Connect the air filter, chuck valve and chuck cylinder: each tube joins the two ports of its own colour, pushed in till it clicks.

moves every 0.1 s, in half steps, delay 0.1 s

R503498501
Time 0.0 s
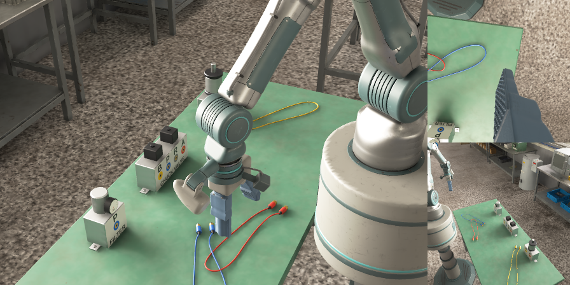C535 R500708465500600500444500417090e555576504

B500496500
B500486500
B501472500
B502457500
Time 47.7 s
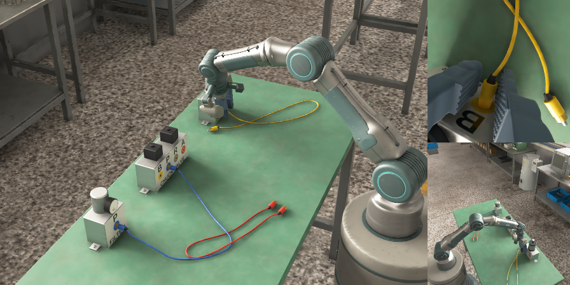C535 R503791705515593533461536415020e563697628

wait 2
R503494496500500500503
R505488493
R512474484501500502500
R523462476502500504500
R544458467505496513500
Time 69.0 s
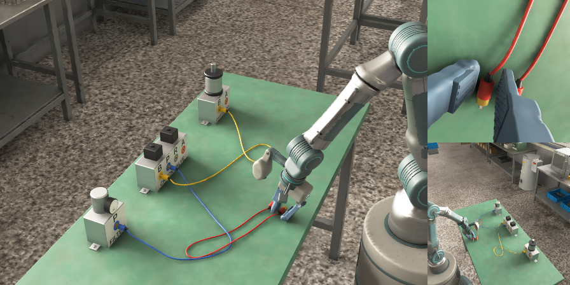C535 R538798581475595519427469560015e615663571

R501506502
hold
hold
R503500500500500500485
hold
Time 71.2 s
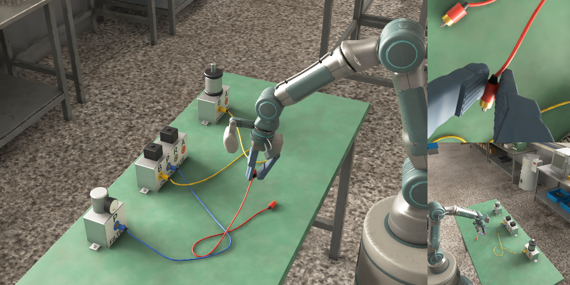C535 R516782607485599496403484482013e605667583

R441496575503426490500
R440496575505426491500
R437500574506428490500
R434504573509428492500
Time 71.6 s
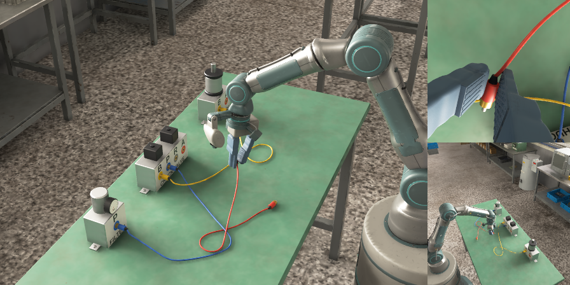C535 R505781620493600494419491442013e590676592

R432510572510430493500
R429518567510438495500
R426528562507450496500
R433532548506468498500
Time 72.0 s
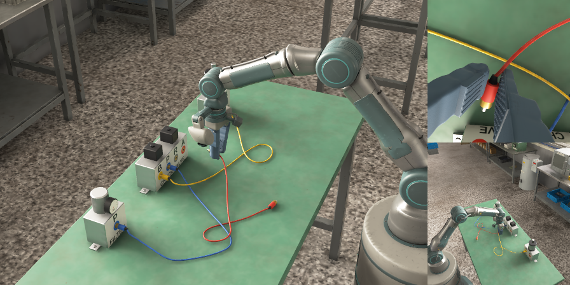C535 R489786635501600499454499411013e574689600

R447532532503484501500
R466520517
R484508508
R495500503501500502500
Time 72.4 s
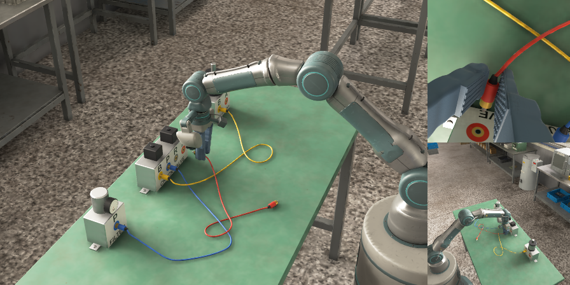C535 R482790638500600499457500410013e567698603

hold
R503498501
hold
hold
hold
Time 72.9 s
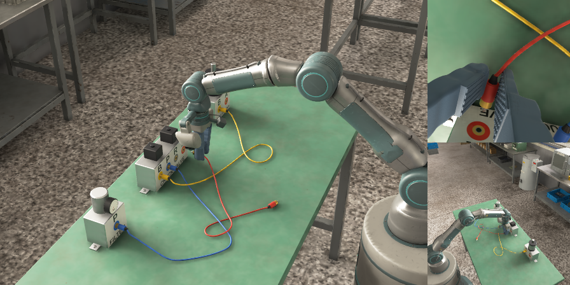C535 R482790638500600500457500410013e567698603

R500498500
R496496502
R489496505
R486496507500498500500
R484496508
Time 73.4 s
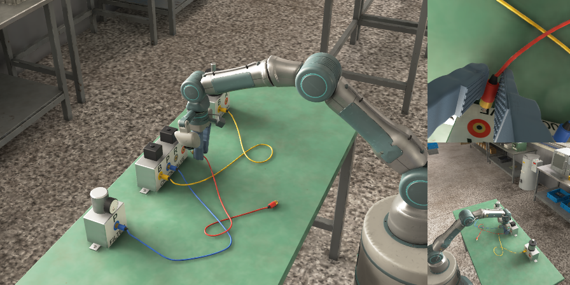C535 R481790639500600500457500410013e565700604

R484496508
R487496506
R491498504
R493496503
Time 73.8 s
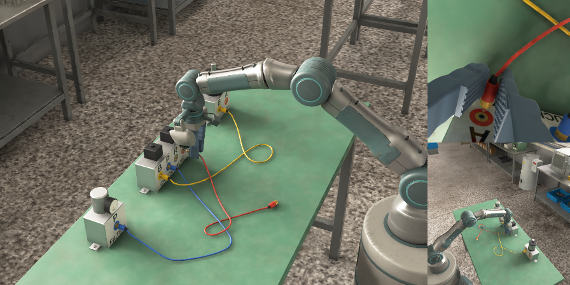C535 R477790640500600500458500409013e563704605

R494498505
R494498505
R492498506
R491496504
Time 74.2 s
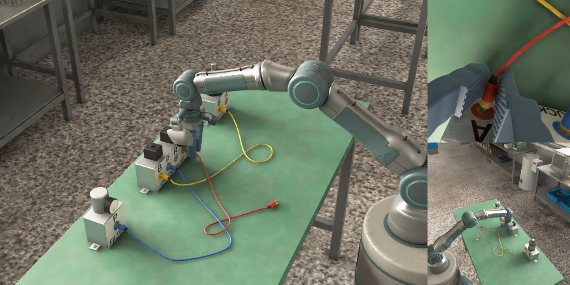C535 R476790641500600499458500409013e561706606

R489496505
R489496505
R488496508
R488496508
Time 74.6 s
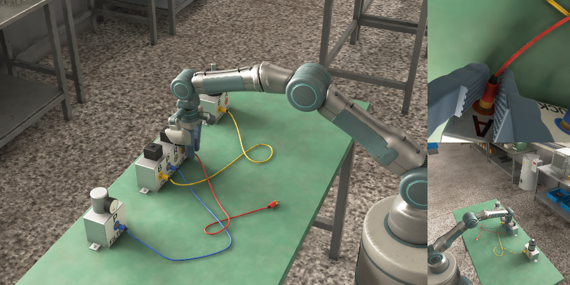C535 R474790642501600499458500409013e560709606

R490496507
hold
hold
R495496503
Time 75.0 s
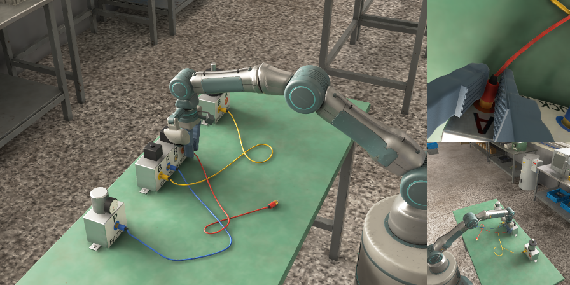C535 R474790642501600499458500409012e559710607

R498496501
R502496499
R505496497
hold
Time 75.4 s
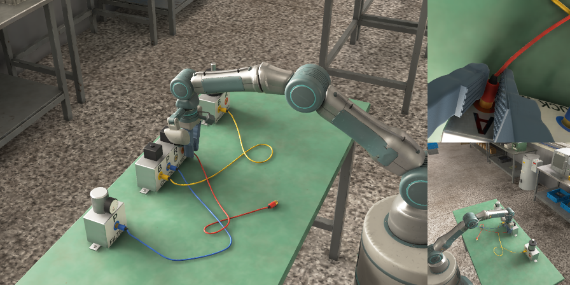C535 R474790642500600499458500409012e560708606

hold
R504496498500500500510
R502496499500500500507
hold
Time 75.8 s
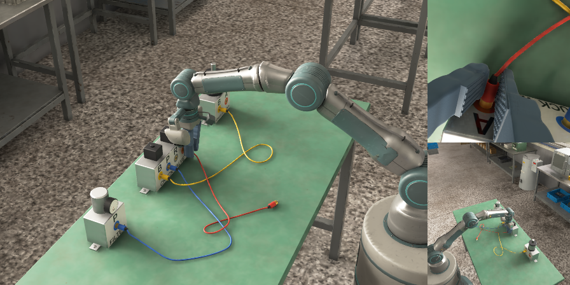C535 R474790642500600500458500409014e560707606

R499496498
hold
hold
hold
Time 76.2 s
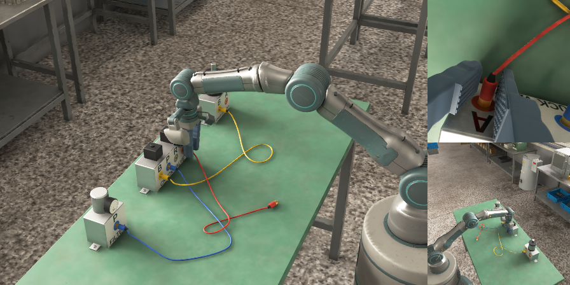C535 R473790642500600500458500409020e560708606

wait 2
R504494500500500500503
R508488498
R519472493
R533458485500502500500
R558452473498508501500
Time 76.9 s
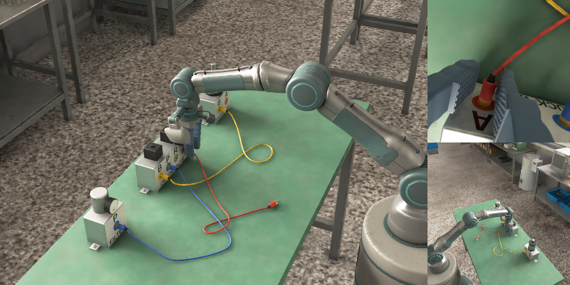C535 R475787641500600500458500409023e563703605

R581458460496520502500
R592466451495538504500
R589474443494554506500
R583482437492564505500
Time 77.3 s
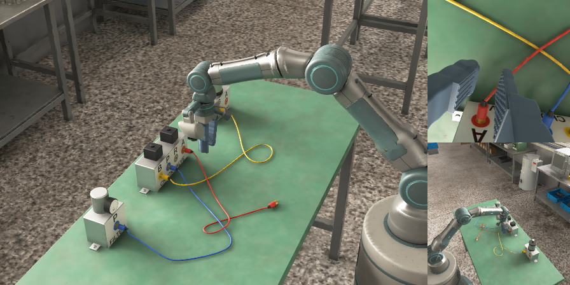C535 R490780633497600498442497418023e578685598

R578490434491570507500
R571496430491572508500
R567500428494574511500
R565502427496574511500
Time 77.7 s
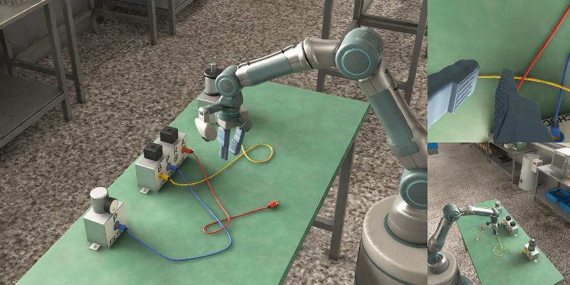C535 R505778619489599495412488455023e594673590

R567502429497574512500
R565502428497572511500
R565502430498572512500
R565502429501572512500
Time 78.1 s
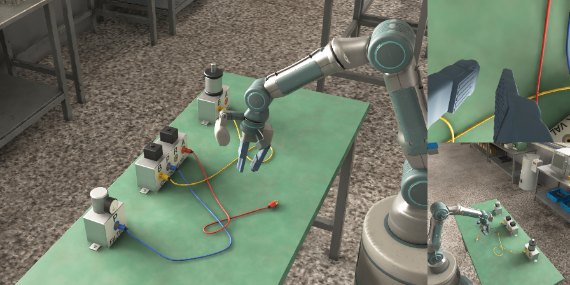C535 R518779605479598501402479504023e610665581

R567504431503572512500
R567512429504566509500
R563522435504558507500
R545534453502540505500
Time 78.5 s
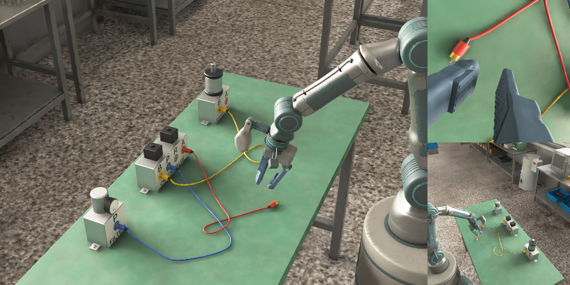C535 R531781591475596514416471546023e623662574

R523540476502524503500
R507532493
R502518499500504500500
hold
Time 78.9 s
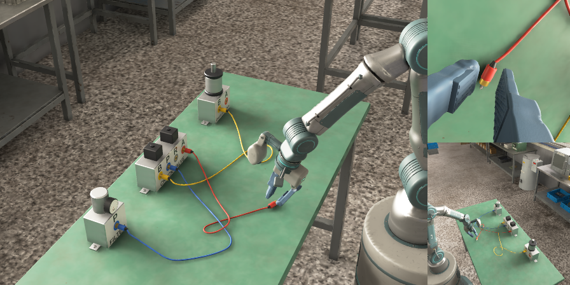C535 R535789586475595519425469558023e620662573

hold
hold
R500500503500502500500
R498504504500504500500
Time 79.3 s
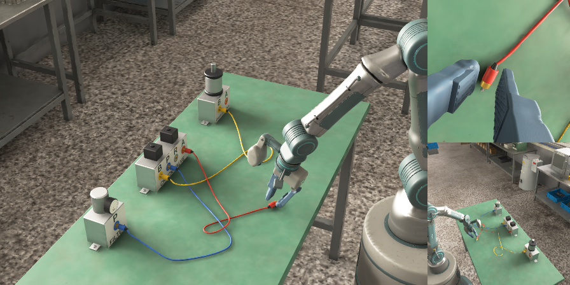C535 R535789586475595519425469558023e620662573

R496510505498510501500
R496514508498516501500
R493518510500522500500
R493520511500524500500
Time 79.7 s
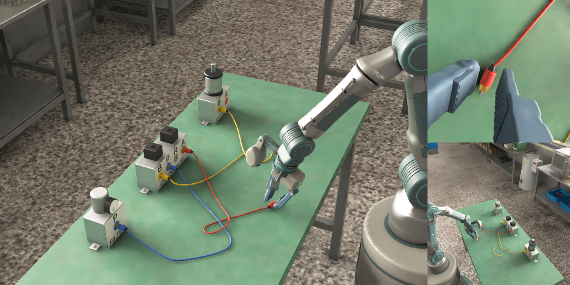C535 R533792588477595521431469566023e615663573

R494524508500518500500
R497524506500510500500
R500518503
R501512501500502500492
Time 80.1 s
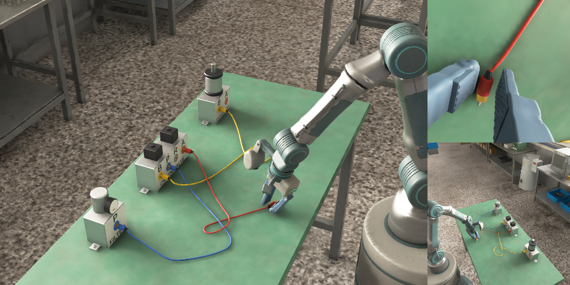C535 R532797589480595523437469572023e609665573

R503508500
R503508500
R501506501
hold
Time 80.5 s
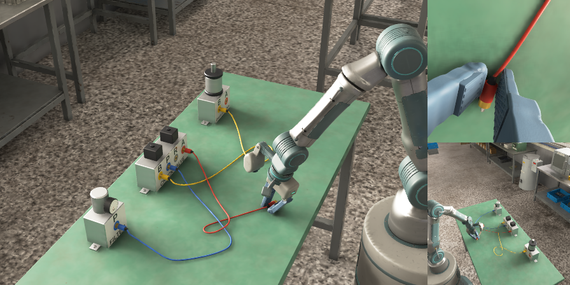C535 R532799589480595523438470572015e608666573

hold
R501500501
R501500501500500500485
hold
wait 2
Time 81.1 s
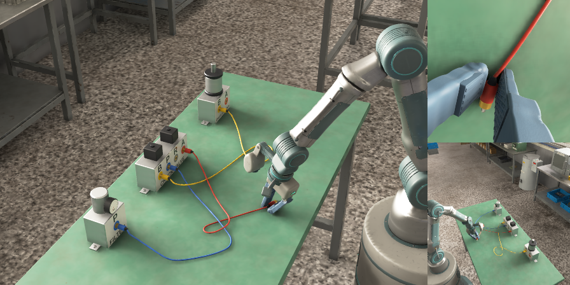C535 R532799589480595523438470572013e608666573

hold
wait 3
R501492501
R501480501
R500458500
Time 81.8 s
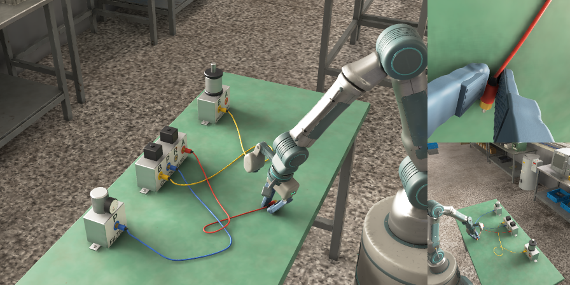C535 R532798589480595523438470572012e609665573

R503440500
R503432500
R503434500
R500448500
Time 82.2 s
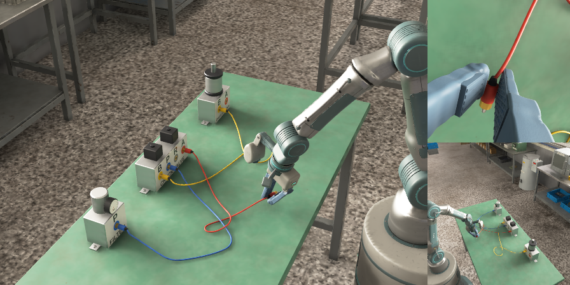C535 R532787589480595523438469572012e618663573

R503464500
hold
R503492500
hold
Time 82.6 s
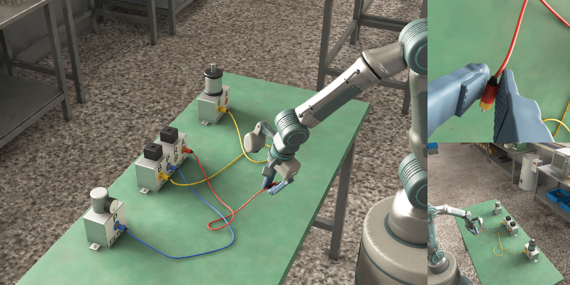C535 R532781589480595523438470572012e621662573

hold
B503497500
B510488500
B520475500
B530464500
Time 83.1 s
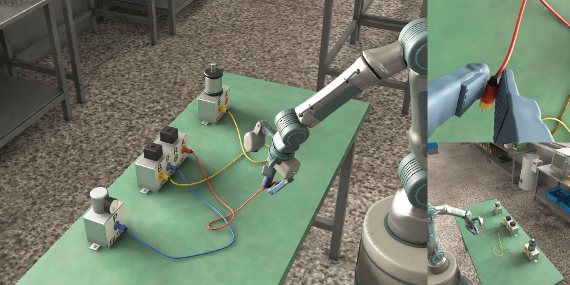C535 R532781594480595524438469572012e620662578

B536457500
B537455500
B534458500
B527467499
